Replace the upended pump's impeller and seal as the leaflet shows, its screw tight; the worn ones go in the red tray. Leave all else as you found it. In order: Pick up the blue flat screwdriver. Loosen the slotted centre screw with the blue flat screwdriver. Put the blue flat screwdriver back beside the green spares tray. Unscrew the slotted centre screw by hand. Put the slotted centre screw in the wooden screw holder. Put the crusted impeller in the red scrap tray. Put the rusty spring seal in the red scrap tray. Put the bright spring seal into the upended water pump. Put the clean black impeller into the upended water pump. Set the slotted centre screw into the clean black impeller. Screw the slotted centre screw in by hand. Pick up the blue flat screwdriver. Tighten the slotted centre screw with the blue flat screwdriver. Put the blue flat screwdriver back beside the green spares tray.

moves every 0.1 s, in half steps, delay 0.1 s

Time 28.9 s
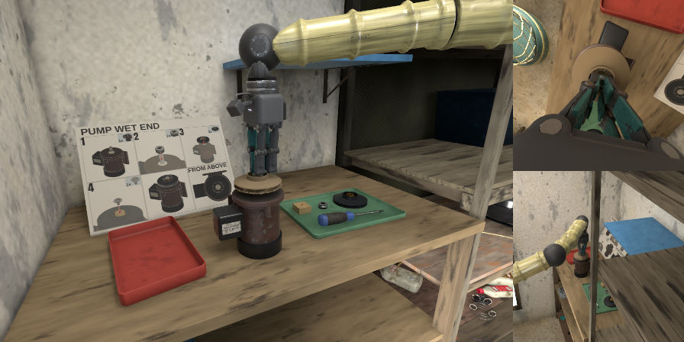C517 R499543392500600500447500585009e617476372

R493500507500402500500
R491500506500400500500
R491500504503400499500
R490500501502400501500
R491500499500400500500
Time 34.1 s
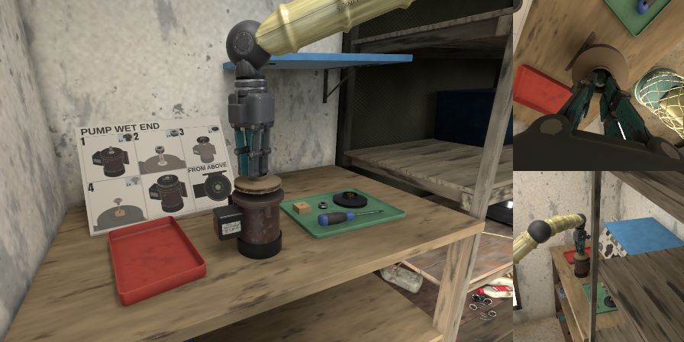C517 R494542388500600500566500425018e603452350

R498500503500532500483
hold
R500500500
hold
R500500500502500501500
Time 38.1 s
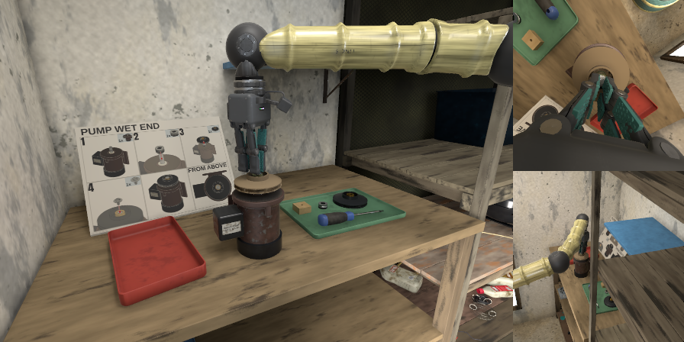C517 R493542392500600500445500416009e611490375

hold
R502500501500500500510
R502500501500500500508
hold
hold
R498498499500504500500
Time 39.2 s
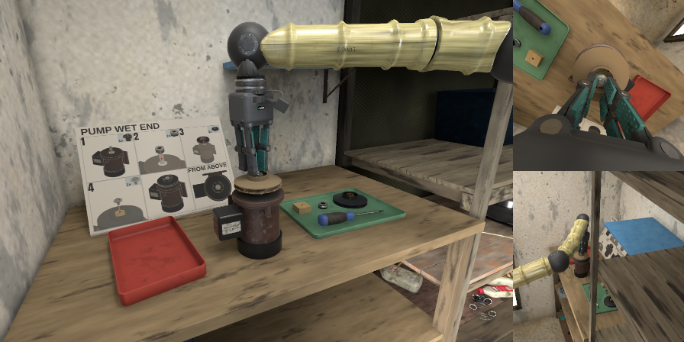C517 R494542393500600500420500439017e612488375

R511498502500598500500
R512500500500598500500
R513498499500600500500
R512498496500600500500
R511498493500598500500
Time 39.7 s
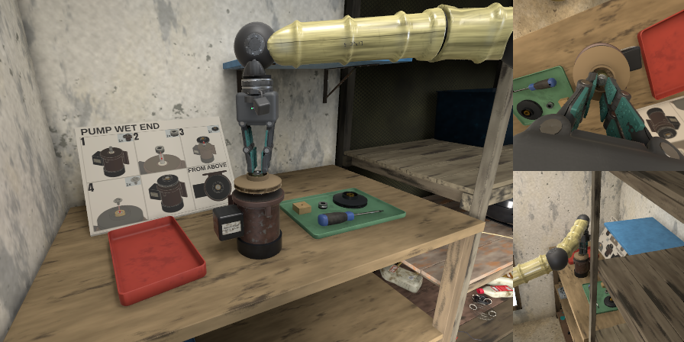C517 R497542393500600500404500529017e615483374

R508498491499598502500
R506500490499600502500e506468487
R508500488498598499500
R504498486498598499500
R500498486500600500500
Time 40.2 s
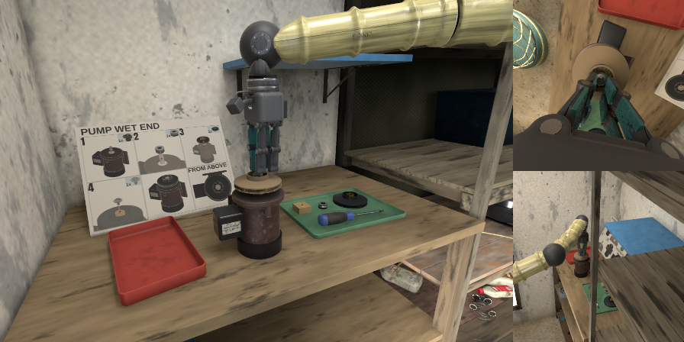C517 R500542391500600500467500594017e617475371

R499500487500598500500
R496498488500600500500
R494498487500600500500
R493498489500598500500
R491500492500598500500
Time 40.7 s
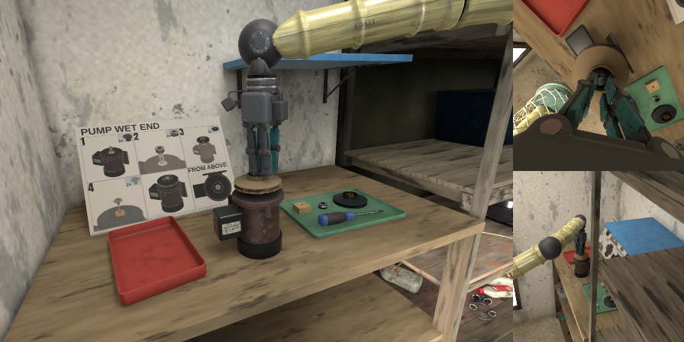C517 R499542388500600500558500581017e616466366

R490500494500600500500
R487500494500598500500
R488498497500598500500
R487498499500600500500
R487498501500600500500
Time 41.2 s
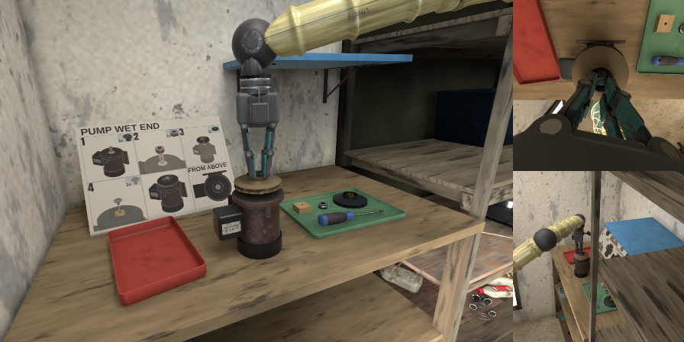C517 R496542386500600500600500501017e610458359

R488500504500598500500
R489502507500600500500
R490502508502594501500e470472465
R494502506502570501500
R498500503500546500483
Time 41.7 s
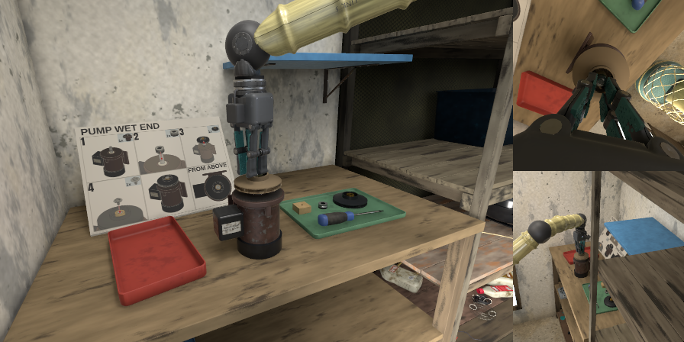C517 R493542388500600500560500420017e602452350

R501500503500522500500
hold
hold
hold
hold
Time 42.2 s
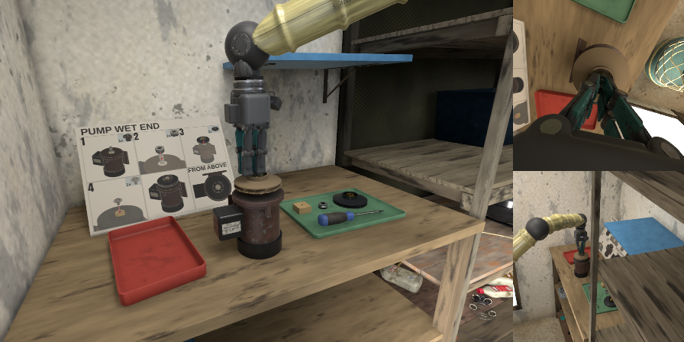C517 R493542388500600500542500409009e601450348

hold
hold
R499500497
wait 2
R500500496500478500500
R503500492500450500500
R505500489500426500500
R507500488498410499500
R511500490498402499500
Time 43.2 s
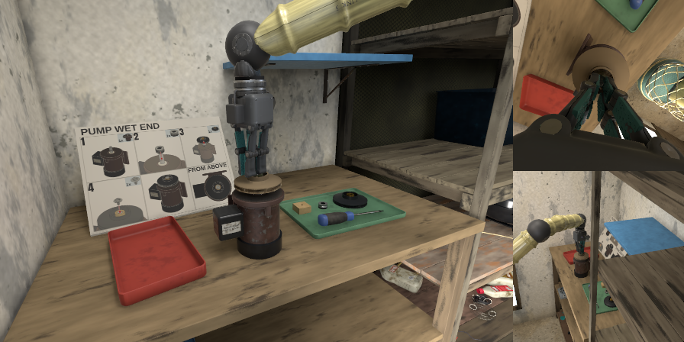C517 R494542387500600501570501428009e604452351

R513500491497400501500
R513500494497400501500
R514500497498400499500
R513500499498400499500
R513500501498400499500
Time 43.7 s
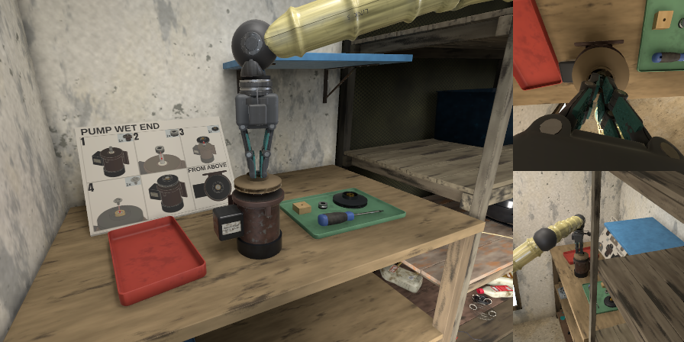C517 R497542386500600501599500514009e611460360

R512500503498398499500
R511500505498400499500
R510500506498400499500e513528520
R509500508501398498500
R506500509501398498500
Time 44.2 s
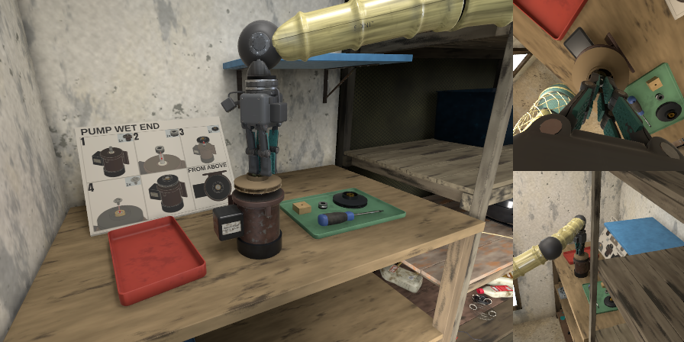C517 R499542388499600500547500588009e616468367

R505500510499400497500
R502500511498400499500
R500500512500398500500
R496500510501398498500
R495500508501400498500
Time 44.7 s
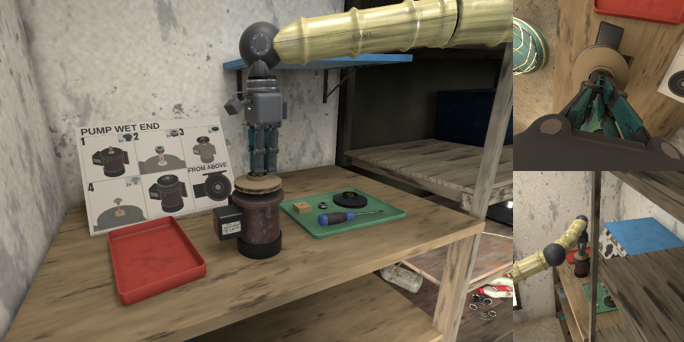C517 R499542391499600500455500590009e617477372

R493500507500400500500
R491500506500398500500
R491500504502398501500
R489500502502398501500
R488500500500400500500
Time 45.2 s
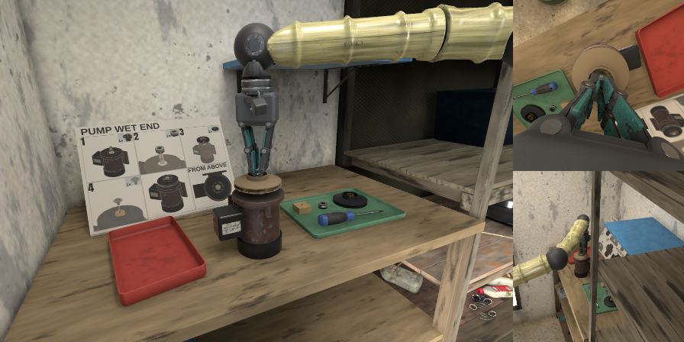C517 R496542393500600500401500516009e615484374

R489500498500400500500
R489500495502400501500
R490500494502406501500
R494500494500428500500
R496498495500456500500
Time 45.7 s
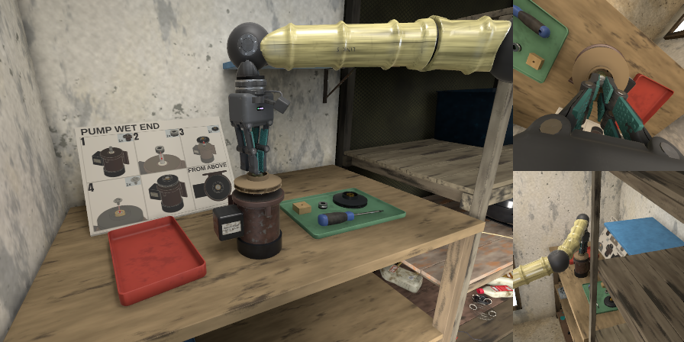C517 R494542392500600500429500430009e612489375

R498498499500478500500
R498498499
hold
hold
R500498500500500500510
R500498500500500500508
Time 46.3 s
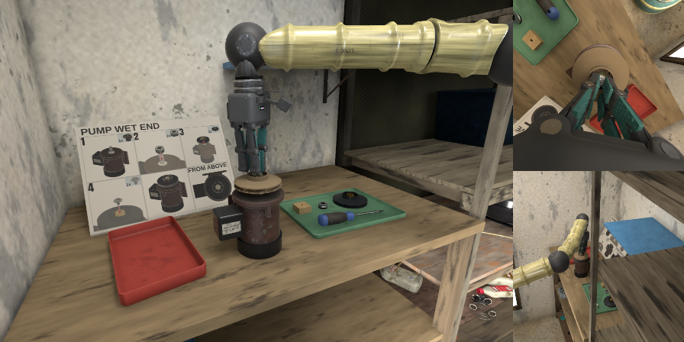C517 R493542392500600500445500416009e611490375

hold
hold
R500500500500514500500
R503498502500536500500
R507496504500560500500
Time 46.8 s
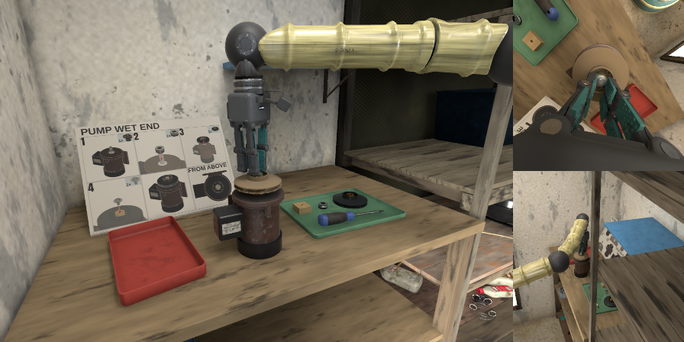C517 R493542392500600500442500419017e611490375

R508496505500582500500
R510498506500594500500
R511498505500598500500
R512500500500600500500
R513498499500600500500
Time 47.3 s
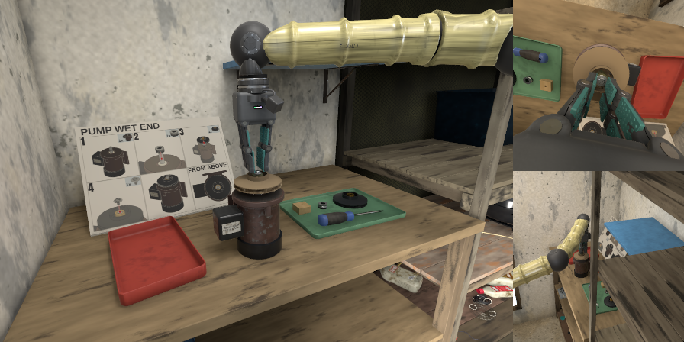C517 R495542393500600500402500482017e613485374

R512498496500600500500
R510498495500598500500
R510500492500598500500
R509500489500600500500
R508498488500600500500
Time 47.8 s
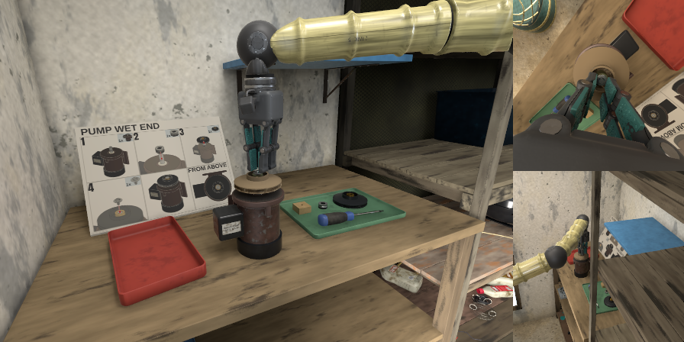C517 R499542392500600500428500569017e617479373

R505498489500598500500
R501500487500600500500
R499498487500598500500
R499498487500598500500
R496498488500600500500
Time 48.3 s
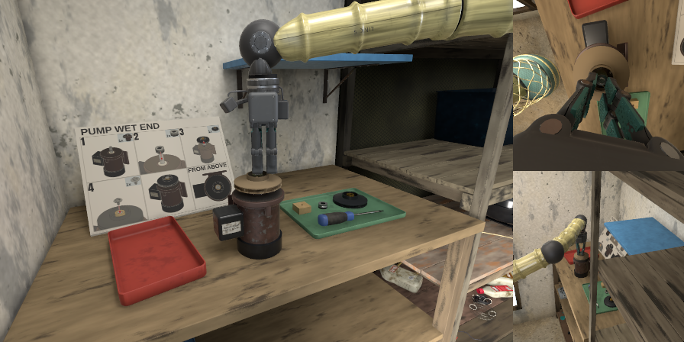C517 R500542389500600500514500599017e617471369

R493500489499600502500
R490500489500600500500
R489500491500600500500
R487498494500598500500
R488498497500600500500
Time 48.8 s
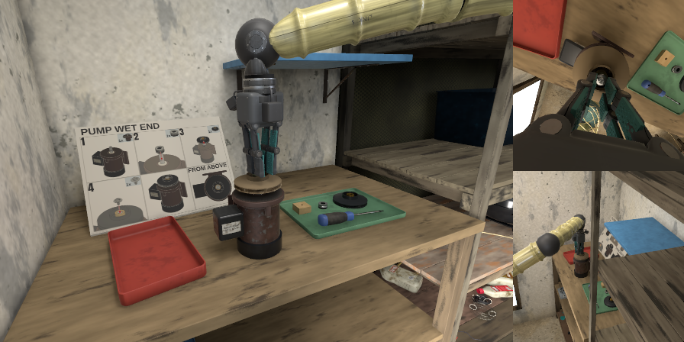C517 R498542386500600500589500546017e613463363

R488498500500600500500e475466468
R488498500500598500500e474468467
R487498501500598500500e474472467
R488502504500600500500
R490502508500598500500
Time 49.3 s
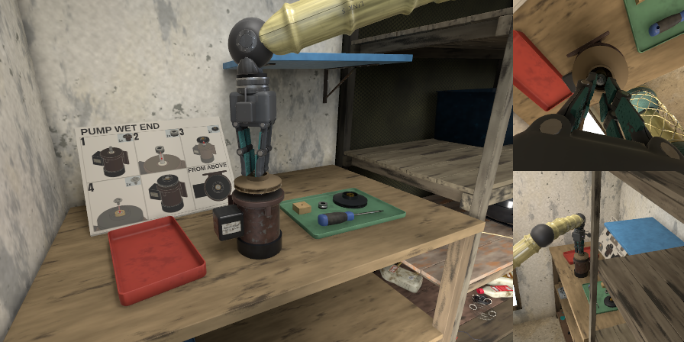C517 R494541386500600500589500455017e606455355

R493502507502584501500
R496502507502558501500
R498500503500532500483
hold
hold
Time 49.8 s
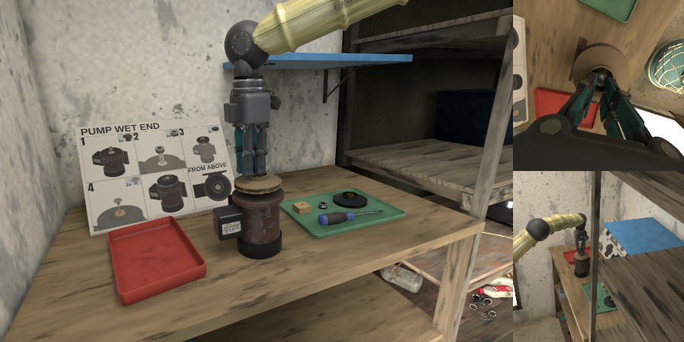C517 R493542388500600500542500409013e601451349

hold
hold
hold
R502502497500478500500
R504502493500452500500
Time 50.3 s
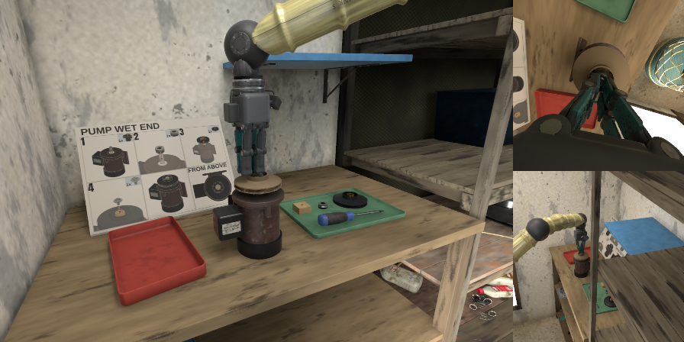C517 R493542388500600500544500410009e601451349

R508502491500426500500
R511500490500408500500
R513500491498402499500
R513500494498400499500
R514500497498398499500
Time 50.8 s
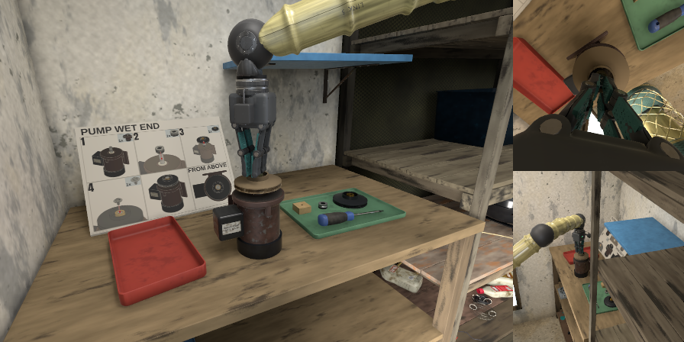C517 R495542386500600501594500466009e607455355

R513500499498400499500
R513500501500400500500e522526526
R512500503500400500500
R511500505500400500500
R510500506499402497500
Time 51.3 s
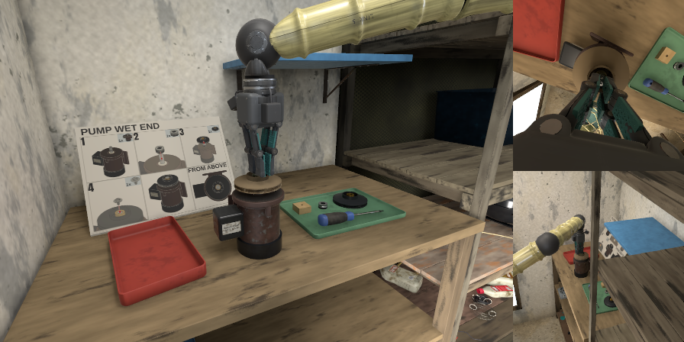C517 R498542387500600500582500558009e614463363

R508500510501402498500
R505500510500402500500
R502500511500400500500
R502500511500400500500
R498500511500400500500
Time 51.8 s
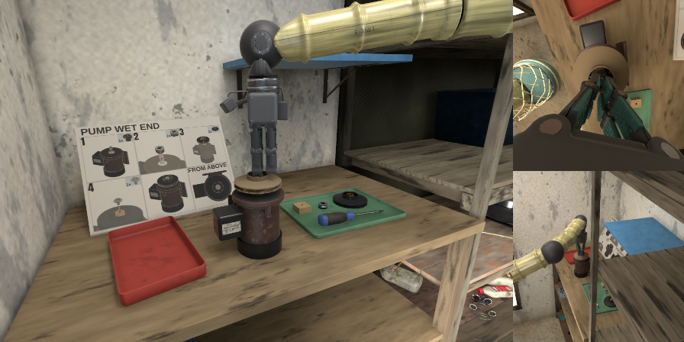C517 R500542390500600500501500600008e617472369

R496500510501400498500
R494504510501400498500
R492502509500408500500
R501500498500508500500
hold
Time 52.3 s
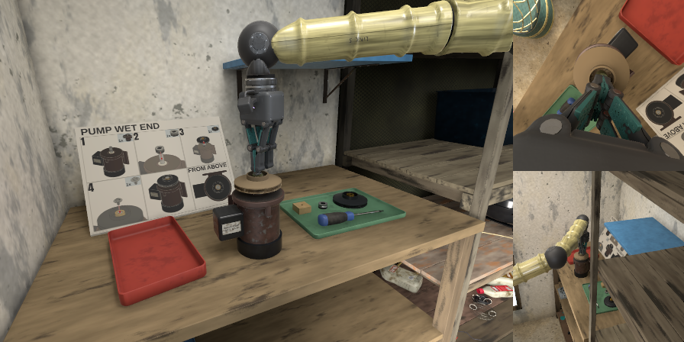C517 R499542392500600500427500568000e617480373

hold
hold
hold
R500498500
R499494502500500500518
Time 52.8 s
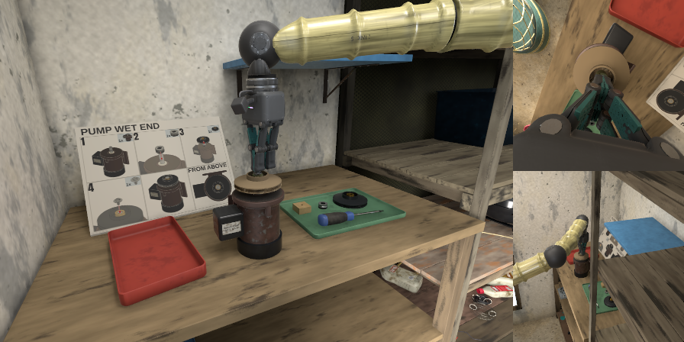C517 R499542392500600500442500581000e617478372

hold
hold
hold
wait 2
R501504498
R500506500
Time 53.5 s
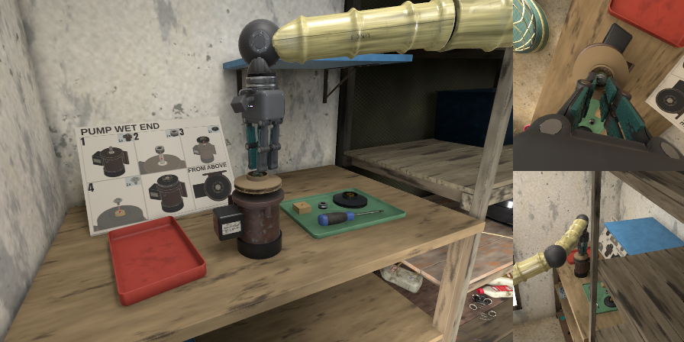C517 R499541392500600500442500581018e617478372

R500506500
R498504499
hold
R500500500500500500482
R500500500
